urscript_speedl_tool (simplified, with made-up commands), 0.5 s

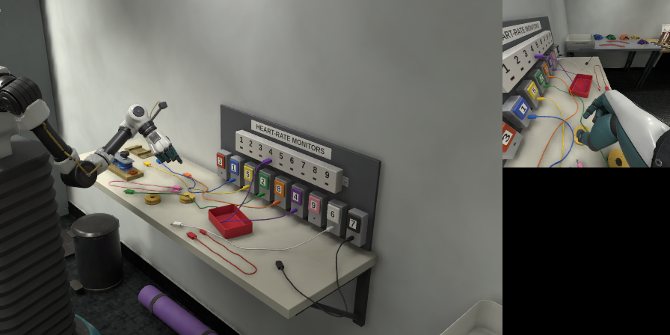R -268 802 1881, 53 82 22, 37 1 -93, 13, tips 15 27 124, 15 66 125, 6 43 75, -10 40 67, -21 39 60. Base. Camera 1829, 0 41 91, 100 -1 0

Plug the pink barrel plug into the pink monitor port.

speedl(in_tool([-0.156, 0.040, 0.083, -0.17, -0.08, 0.21]), a=5)
rq_move(221)
set_thumb([0.000, 0.000, 0.000])
set_index([0.000, 0.000, 0.000])
set_middle([0.000, 0.000, 0.000])
set_ring([0.000, 0.000, 0.000])
set_little([0.000, 0.000, 0.000])
set_base([0.000, 0.000, 0.000])
